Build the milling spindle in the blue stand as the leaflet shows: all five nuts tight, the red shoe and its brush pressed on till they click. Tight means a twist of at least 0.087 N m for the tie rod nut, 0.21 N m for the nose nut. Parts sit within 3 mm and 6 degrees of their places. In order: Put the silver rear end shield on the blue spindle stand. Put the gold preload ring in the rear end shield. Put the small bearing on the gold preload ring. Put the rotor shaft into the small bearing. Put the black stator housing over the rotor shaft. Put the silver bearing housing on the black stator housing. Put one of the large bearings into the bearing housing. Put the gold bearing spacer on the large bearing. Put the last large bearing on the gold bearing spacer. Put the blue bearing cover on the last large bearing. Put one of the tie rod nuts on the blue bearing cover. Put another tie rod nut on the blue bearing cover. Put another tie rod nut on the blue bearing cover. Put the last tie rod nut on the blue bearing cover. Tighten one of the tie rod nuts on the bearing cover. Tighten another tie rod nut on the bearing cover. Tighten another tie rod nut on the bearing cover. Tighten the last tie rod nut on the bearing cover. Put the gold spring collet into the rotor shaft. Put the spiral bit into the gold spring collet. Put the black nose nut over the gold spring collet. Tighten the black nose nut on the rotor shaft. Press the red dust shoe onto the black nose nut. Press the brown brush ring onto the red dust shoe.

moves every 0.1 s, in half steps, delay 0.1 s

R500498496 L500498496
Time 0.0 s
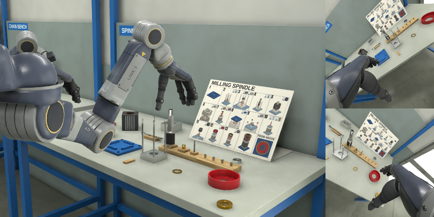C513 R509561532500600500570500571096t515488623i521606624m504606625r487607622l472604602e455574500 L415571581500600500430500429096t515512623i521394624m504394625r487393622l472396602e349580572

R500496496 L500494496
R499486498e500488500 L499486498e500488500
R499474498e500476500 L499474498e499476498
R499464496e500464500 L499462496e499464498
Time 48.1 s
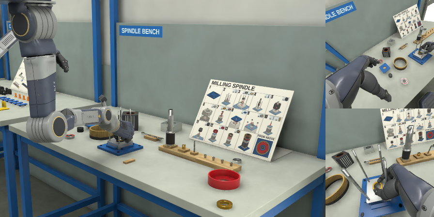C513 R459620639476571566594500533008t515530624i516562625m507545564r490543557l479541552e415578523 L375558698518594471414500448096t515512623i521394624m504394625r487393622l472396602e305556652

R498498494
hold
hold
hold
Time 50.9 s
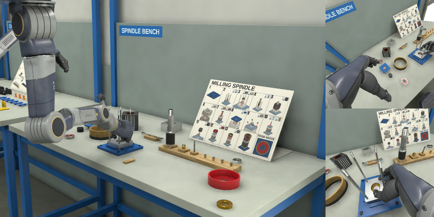C513 R459615635479571568595499530019t515524624i515572626m506543575r490540566l479539559e418577518 L375558698518594471414500448096t515512623i521394624m504394625r487393622l472396602e305556652

R497416497
R497412499i500498500e493502511
R499410498
R499412496
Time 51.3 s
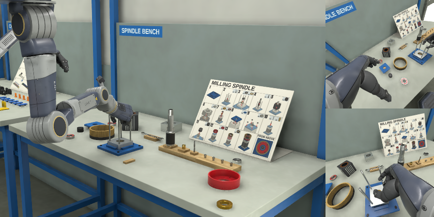C513 R458596635479571567595500530018t515524624i515570626m506543575r490540566l479539559e418578520 L375558698518594471414500448096t515512623i521394624m504394625r487393622l472396602e305556652

R499416496e502504527
R499426496e539498513
R500440496e555492505
R503458497e544492503
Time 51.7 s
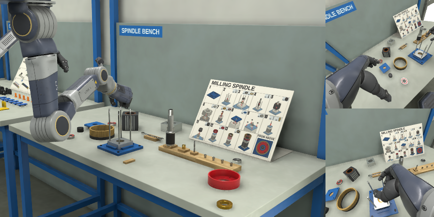C513 R458582635479571567595500531018t515524624i515570626m506543575r490540566l479539559e420578523 L375558699518594471414500448096t515512623i521394624m504394625r487393622l472396602e305556652

R501480497
hold
hold
hold
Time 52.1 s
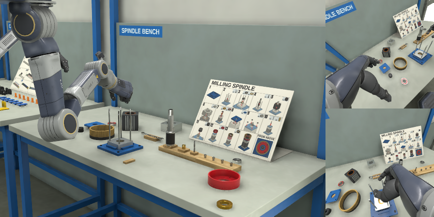C513 R458578635479571567595500530018t515524624i515570626m506543575r490540566l479539559e425577524 L375558698518594471414500448096t515512623i521394624m504394625r487393622l472396602e305556652

hold
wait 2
B502498500
B508490500
B517479499
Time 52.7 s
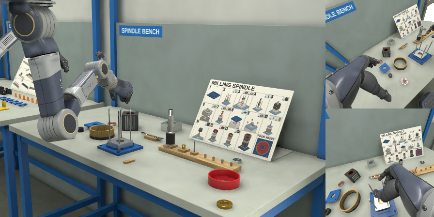C513 R459578635479571567595499530018t515524624i515570626m506543575r490540566l479539559e427577523 L375558698518594471414501448096t515512623i521394624m504394625r487393622l472396602e307556652

B525469499
B531461499
R509504496 B536456499
B537454499
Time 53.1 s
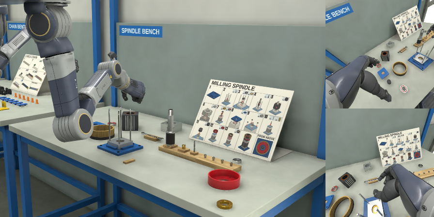C513 R478578633479571568595500530018t515524624i515570626m506543575r490540566l479539559e447577521 L394558696518594471414500448096t515512623i521394624m504394625r487393622l472396602e328556650

B536456499
B532461499
B526468499
B517478500
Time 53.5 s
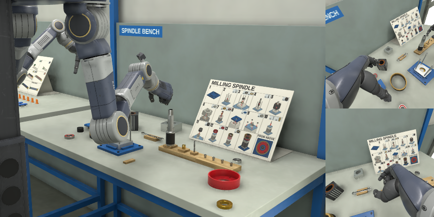C513 R502578631479571568595500530018t515524624i515570626m506543575r490540566l479539559e469577519 L419558694517594471414500449096t515512623i521394624m504394625r487393622l472396602e351556648

B508489500
hold
hold
hold
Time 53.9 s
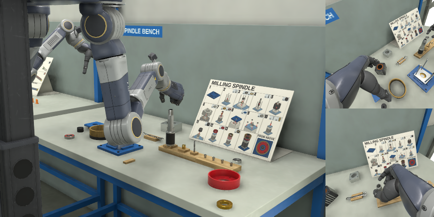C513 R507578630479571568595500530018t515524624i515570626m506543575r490540566l479539559e472577519 L424558693517594471414500449096t515512623i521394624m504394625r487393622l472396602e354556647

hold
hold
hold
hold
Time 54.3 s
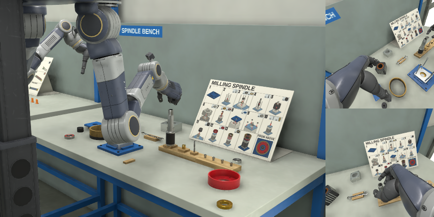C513 R507578630479571568595500530018t515524624i515570626m506543575r490540566l479539559e473577519 L424558694518594471414500449096t515512623i521394624m504394625r487393622l472396602e354556648

R497498497500500500500
hold
Rt500498501i500502500
R514508491t500493501i500506500
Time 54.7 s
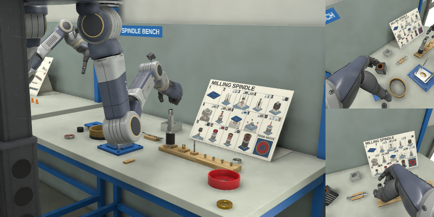C513 R507578630479571567595500530018t515524624i515570626m506543575r490540566l479539559e473577519 L424558694518594471414500449096t515512623i521394624m504394625r487393622l472396602e354556648

R534520483t500494500
R552532474
R566542467e502496478
R576546463e517492472
